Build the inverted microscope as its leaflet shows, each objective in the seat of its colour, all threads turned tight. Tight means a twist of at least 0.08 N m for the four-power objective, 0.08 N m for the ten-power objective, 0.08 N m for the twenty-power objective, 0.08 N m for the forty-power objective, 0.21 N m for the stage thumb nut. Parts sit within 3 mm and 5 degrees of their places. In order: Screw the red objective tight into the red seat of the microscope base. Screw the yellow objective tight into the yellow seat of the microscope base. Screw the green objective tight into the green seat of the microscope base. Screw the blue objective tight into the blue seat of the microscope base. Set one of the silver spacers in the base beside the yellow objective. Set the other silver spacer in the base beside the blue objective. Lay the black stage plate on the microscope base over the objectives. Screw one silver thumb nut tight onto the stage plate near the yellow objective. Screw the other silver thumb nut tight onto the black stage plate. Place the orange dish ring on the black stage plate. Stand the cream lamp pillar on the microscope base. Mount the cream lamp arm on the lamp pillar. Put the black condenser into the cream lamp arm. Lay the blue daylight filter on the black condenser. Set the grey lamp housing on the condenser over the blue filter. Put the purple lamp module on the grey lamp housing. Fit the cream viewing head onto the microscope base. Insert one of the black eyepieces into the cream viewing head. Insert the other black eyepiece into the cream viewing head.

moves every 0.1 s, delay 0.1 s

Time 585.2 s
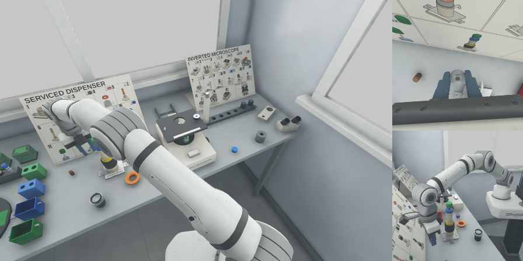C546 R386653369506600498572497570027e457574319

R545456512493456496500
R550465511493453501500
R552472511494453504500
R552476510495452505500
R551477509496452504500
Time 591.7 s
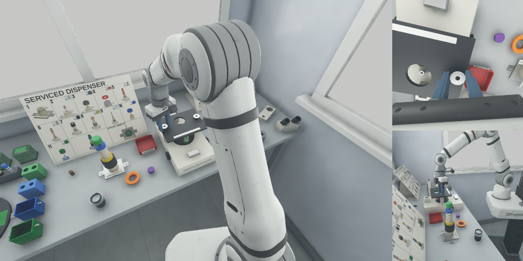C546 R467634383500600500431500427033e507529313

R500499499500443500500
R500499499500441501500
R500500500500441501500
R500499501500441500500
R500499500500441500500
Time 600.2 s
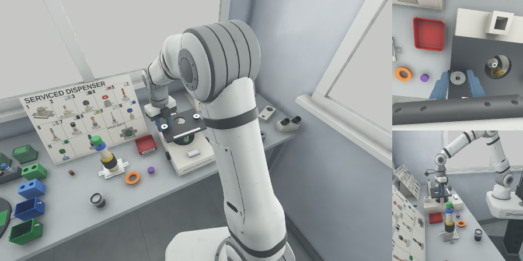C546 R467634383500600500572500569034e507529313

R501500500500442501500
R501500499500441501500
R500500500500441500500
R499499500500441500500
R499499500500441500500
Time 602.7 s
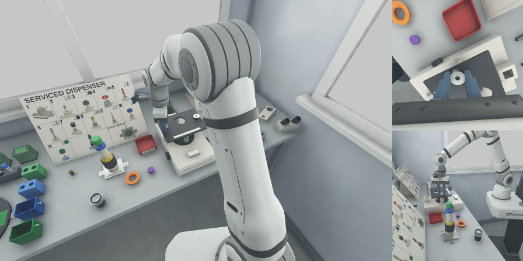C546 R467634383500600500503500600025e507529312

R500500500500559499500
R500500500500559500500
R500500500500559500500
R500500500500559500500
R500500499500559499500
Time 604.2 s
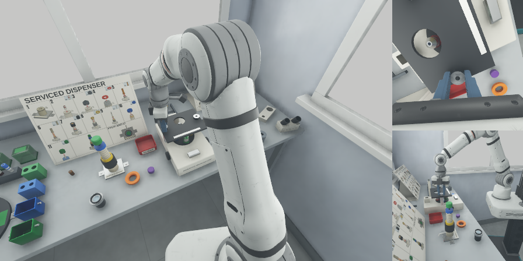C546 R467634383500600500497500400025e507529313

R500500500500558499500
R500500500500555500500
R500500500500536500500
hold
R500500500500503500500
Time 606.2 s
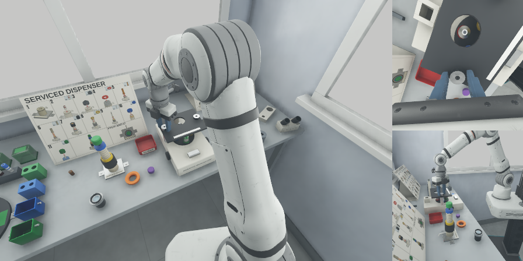C546 R467634383500600500589500455034e507529313

R500500500500441500500
R501500500499441500500
R500499500499441500500
R500500500500440500500
R500500499500440501500
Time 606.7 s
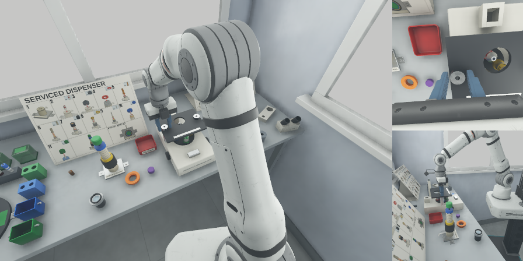C546 R467634383500600500583500555034e507529313

R500500499500441501500
R500499500500441500500
R500500500500441500500
R500500500500441500500
R500500500500441500500
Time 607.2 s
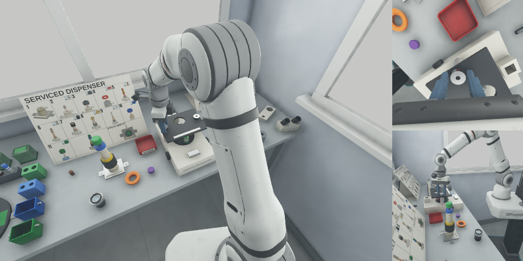C546 R467634383500600500493500600034e507529313

R500500500500444500500
R500499500500464500500
R500500500500486500500
hold
R500500500
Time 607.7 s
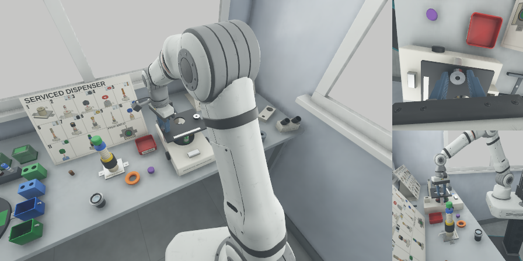C546 R467634383500600500435500576034e507529312

R500500500500501500484
R501500500500504500500
R500500500500510500500
R500499500500528500500
R500499499500546500500
R500499500500555500500
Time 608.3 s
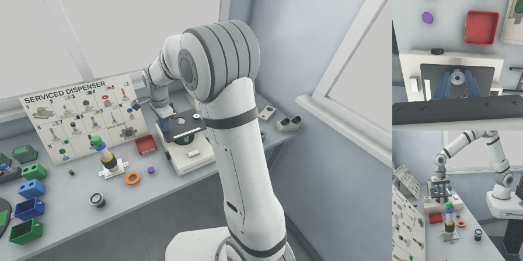C546 R467634383500600500450500587026e507529313

R500499500500557500500
R500499500500557500504
R500499500500557499500
R500499500500557499500
R500499499500557499500
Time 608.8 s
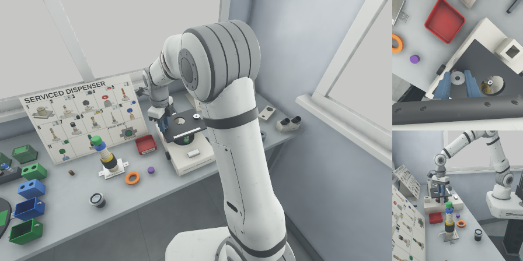C546 R467635383500600500546500589025e507529313

R500499499500558500500
R500499499500558499500
R500499499500557499500
R500499499500557499500
R500499499500557499500
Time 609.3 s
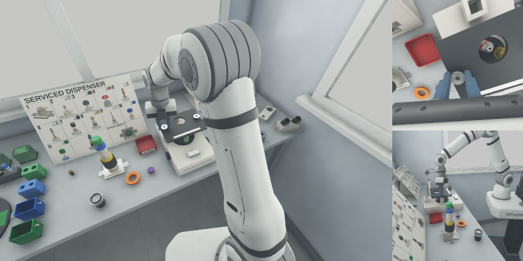C546 R467635383500600500600500508025e507529313

R500499499500558499500
R500500500500559500500
R501500500500559500490
R501500500500558499500
R500500500500554499500
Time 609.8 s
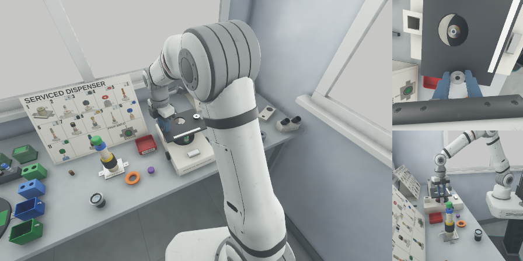C546 R467634383499600500559500419027e507529313

R500500500500536499500
hold
R500500500500504500500
hold
hold
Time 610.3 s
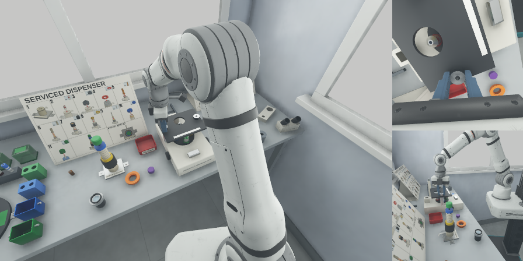C546 R467634383500600500512500401027e507529313

hold
R500499500500501500540
R500499500500501500540
R500498500500501500540
R500495499500500500539
R500485499
R497477496500496500500
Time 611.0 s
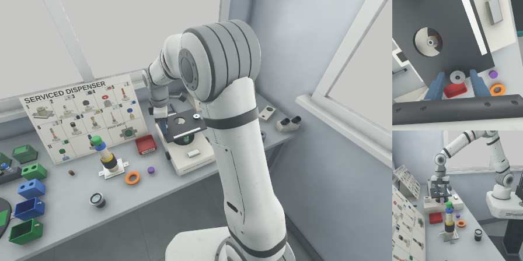C546 R467634383500600500512500401051e507529312

R487482484501482500500
R477495471501467500500
R471510462500459500500
R470521460500457500500
R470528460500456501500
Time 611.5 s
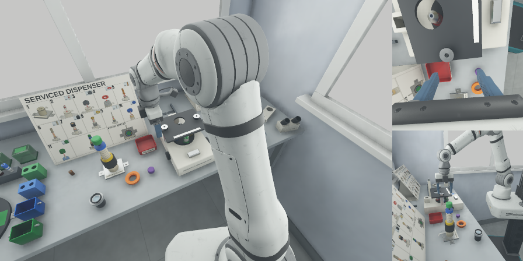C546 R459629373500600501549501413072e506526305

R471531459500455501500
R472533459500456500500
R472535459500457500500
R471538462500459500500
R473540468499464499500
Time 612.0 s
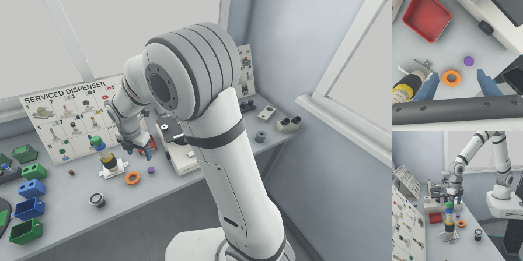C546 R444645352499600501596501473072e497528301

R481538479499476499500
R490533490499488500500
R498519497
R500507499500499500500
R500500500500500500500
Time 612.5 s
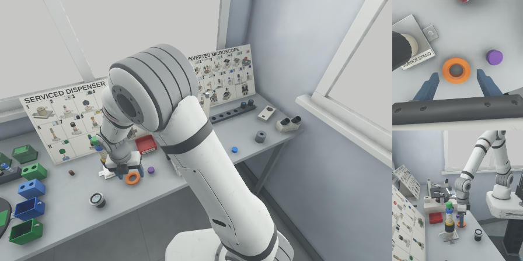C546 R435662342500600500599500511072e485535304

R500499500
R500501500
R499507501
R497513501
R498511502
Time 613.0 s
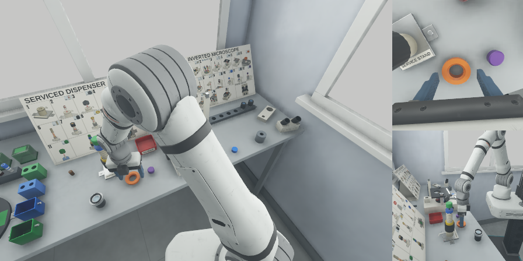C546 R435664342500600500599500511072e484535305

hold
R500500500
hold
hold
hold
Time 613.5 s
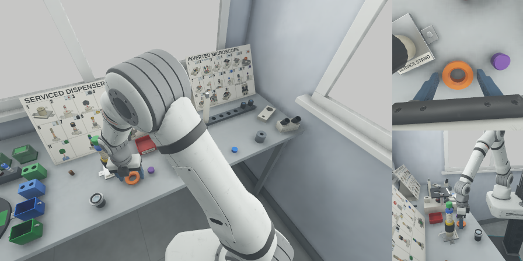C546 R434666343500600500599500511072e483537306

R501500500500500500460
R500500500500500500460
R500500500500500500460
R500499500500500500460
R500499500500500500460
R500500500500500500490
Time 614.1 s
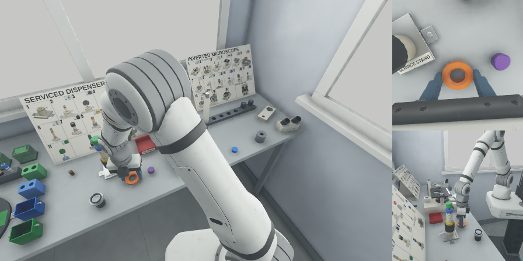C546 R435666343500600500599500511057e483537306

R501492500500500500490
R503477501500500500490
R509461508500499501500
R519452517501498501500
R527450527501498501500
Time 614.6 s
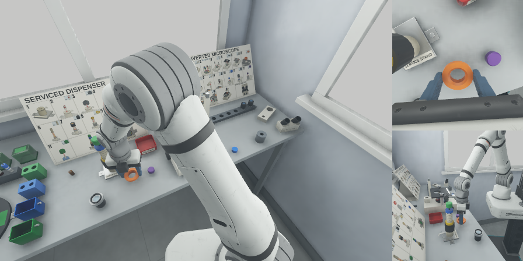C546 R436658344500600500599500511056e488533303

R531453532
R532456536
R532457539
R532459540
R534463541500501499500
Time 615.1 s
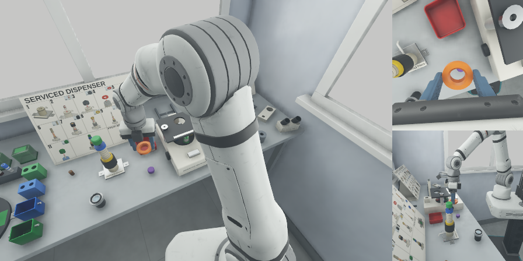C546 R451634360498600501599502513056e504525301

R536468544
R538473546
R539478547
R540483548500501499500
R534495542
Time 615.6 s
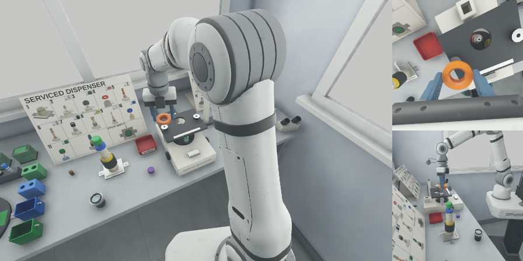C546 R470618383499600501599501512056e512525306

R523512529
R511518514500500499500
R504511505
hold
hold
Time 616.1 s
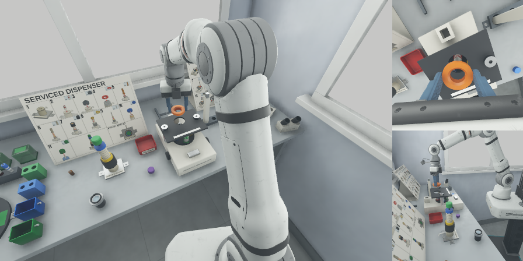C546 R481621396500600500599500511056e514529315

hold
hold
R500512500
R501524500
R501530500
R500526500
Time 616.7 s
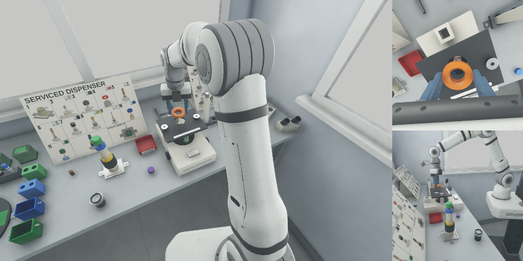C546 R481626396500600500599500511056e513530317

R500517500
R500510499
R501503500
R502500501
R500500502
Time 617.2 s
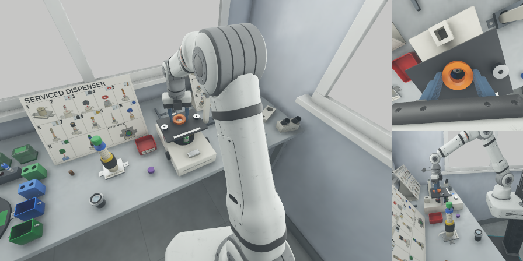C546 R481634396500600500599500511056e512532319

R498500501
R498500500
R498499498
R500499498
R501499498
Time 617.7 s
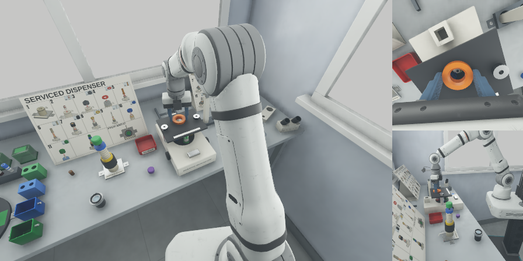C546 R481634396501600500599499511056e512532320

R501500499
R501501501
R500502501
R499503501
R499502500
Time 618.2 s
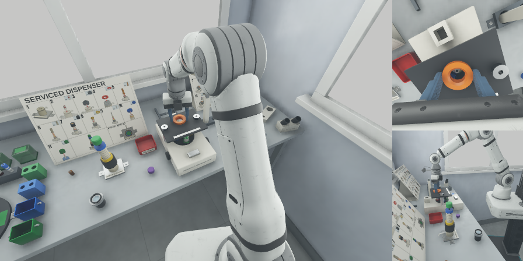C546 R482635396500600500599500511056e512532320

R500500500
R500499500
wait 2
R500499499500500500511
R500498499
R500498500
R500495500
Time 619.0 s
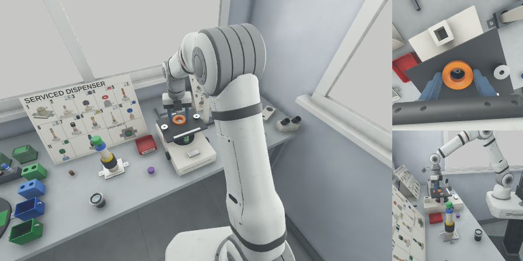C546 R481635396500600500599500511063e512532320

R502483501
R506470505500498500500
R519463517500495500500
R533463530500491500500
R543468540499488500500
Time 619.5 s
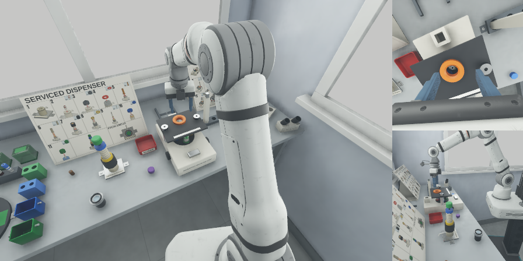C546 R487622401500600500599500516067e514530318

R546473543499487500500
R547480544500487500500
R546487543501488500500
R535504531500491500500
R520519519500494500500
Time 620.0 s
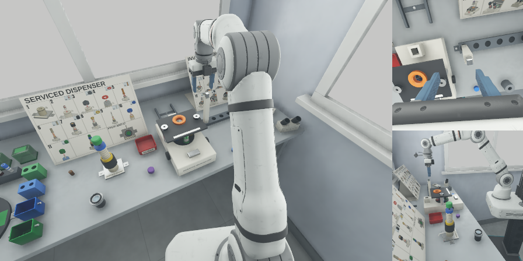C546 R510611422500600500593500537067e522537330

R507518508
hold
R500501499
R500500499
R500500500500500500469
